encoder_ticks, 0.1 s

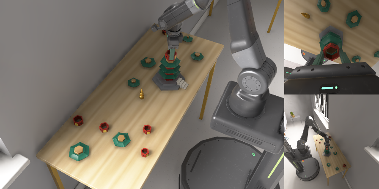R joints 7 35 101 0 44 -36, 469 -118 884, 0 0 -100, 48 -88 0, 49. Torso joints 441. Base. Camera 59 966 1852, 31 -60 -74, -89 -47 0
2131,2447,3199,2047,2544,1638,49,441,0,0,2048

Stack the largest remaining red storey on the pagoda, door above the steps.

2130,2452,3201,2046,2537,1641,41,441,0,0,2048
